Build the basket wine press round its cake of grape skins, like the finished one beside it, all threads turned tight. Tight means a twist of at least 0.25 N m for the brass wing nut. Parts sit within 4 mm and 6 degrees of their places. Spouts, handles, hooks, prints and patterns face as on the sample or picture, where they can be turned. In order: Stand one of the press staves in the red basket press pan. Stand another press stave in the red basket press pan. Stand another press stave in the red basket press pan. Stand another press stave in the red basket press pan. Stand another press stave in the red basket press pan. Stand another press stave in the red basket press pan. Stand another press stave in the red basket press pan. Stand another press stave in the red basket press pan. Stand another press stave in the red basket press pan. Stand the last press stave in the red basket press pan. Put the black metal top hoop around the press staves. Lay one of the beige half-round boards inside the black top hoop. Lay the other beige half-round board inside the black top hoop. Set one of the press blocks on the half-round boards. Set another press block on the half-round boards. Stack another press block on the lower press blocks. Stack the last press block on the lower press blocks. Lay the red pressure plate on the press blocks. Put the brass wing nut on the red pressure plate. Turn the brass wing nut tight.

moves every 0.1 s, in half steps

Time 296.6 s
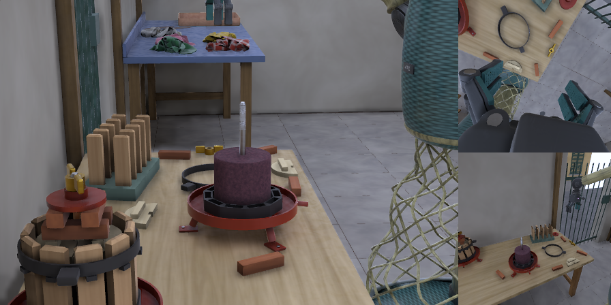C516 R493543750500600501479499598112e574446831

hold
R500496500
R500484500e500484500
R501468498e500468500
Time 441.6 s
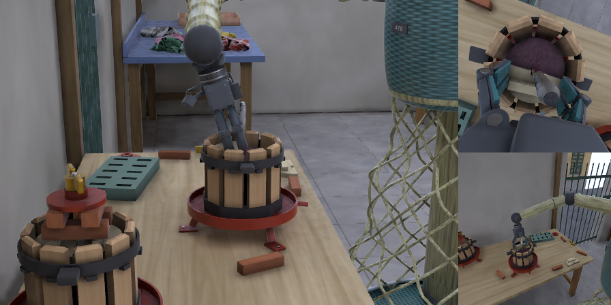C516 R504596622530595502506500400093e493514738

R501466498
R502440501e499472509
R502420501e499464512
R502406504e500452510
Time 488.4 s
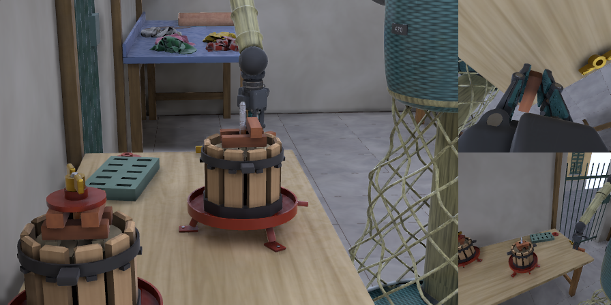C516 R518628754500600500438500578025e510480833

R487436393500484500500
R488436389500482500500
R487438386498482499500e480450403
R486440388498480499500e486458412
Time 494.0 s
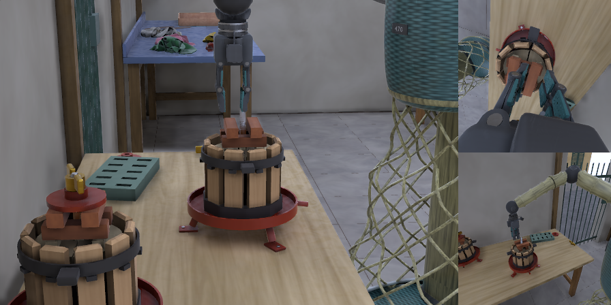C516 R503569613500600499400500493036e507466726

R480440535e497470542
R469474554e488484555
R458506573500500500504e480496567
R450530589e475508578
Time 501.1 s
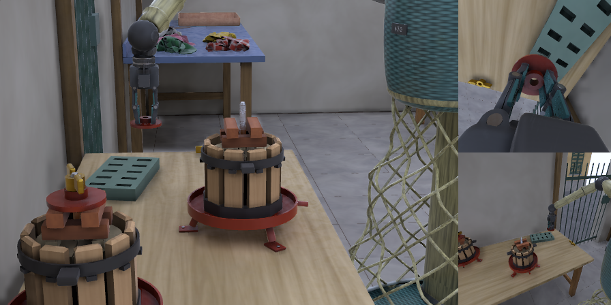C516 R442606723499600500400499491033e498487812

R567448398e492464448
R566448399e493464444
R566448399501502498500e494466439
R566446399
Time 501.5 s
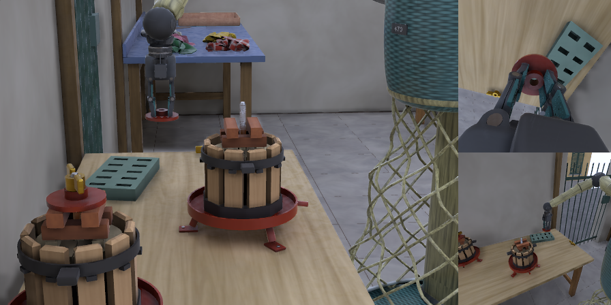C516 R456595702500600500400500492033e497479800

R567448398
R566448399e500466434
R566448399e500474434
R566450402498502499500
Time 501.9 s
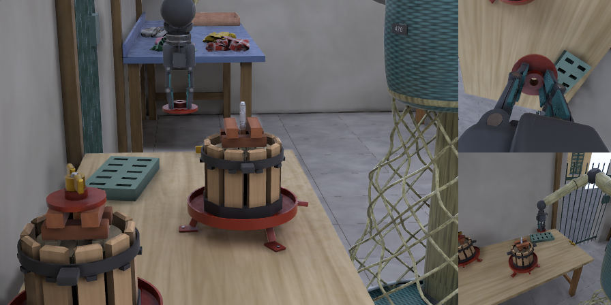C516 R471585680500600501400500492033e497472784

R565448401
R565448401e510470424
R566446399e511474422
R565450401e513474419
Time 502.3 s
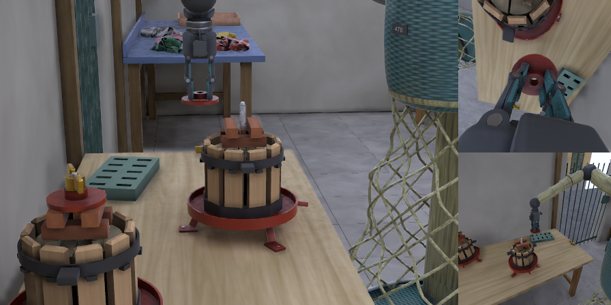C516 R485574659500600500400500493033e499465767

R565450401e517474417
R567450401e521474417
R566452402499502502500e524478417
R563456403e524482417
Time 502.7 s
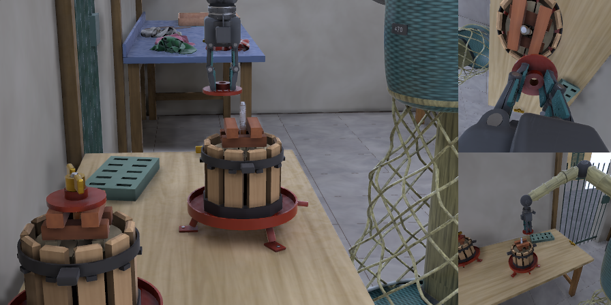C516 R499564638500600500400500493033e503459749

R555470414e521490424
R544484433
R526504462
R510518485
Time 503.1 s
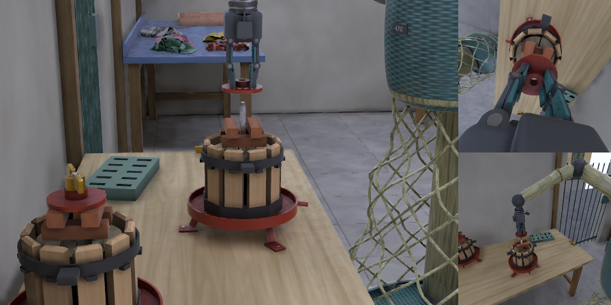C516 R509561623499600500400500494033e507458735

R501514498
R500504500
hold
hold
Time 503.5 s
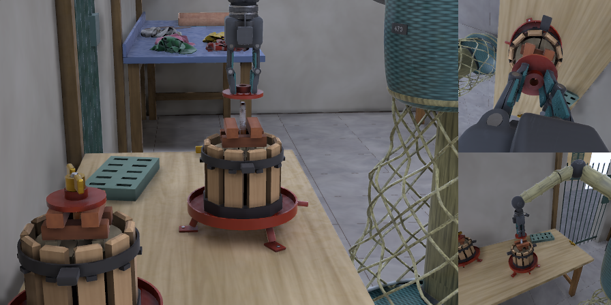C516 R509564622500600500400500494033e507459734

hold
hold
hold
R500498503
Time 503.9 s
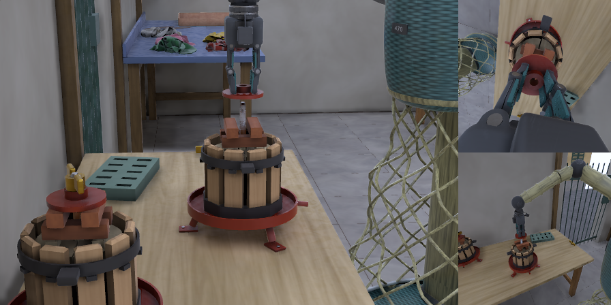C516 R509564622500600500400500494033e507459734

hold
hold
hold
R500512500
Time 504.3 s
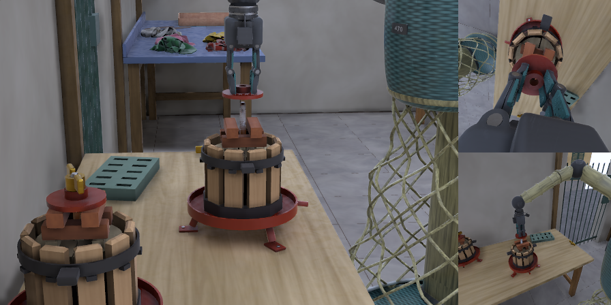C516 R509564623500600500400500494033e507459734

R501530498
R501540498e492526490
R500540500
R500538503
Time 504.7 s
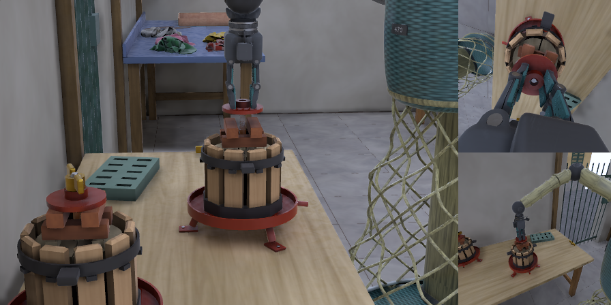C516 R509573623500600500400500494033e506463732

R502536501
R502528501
R500518500
R500506500
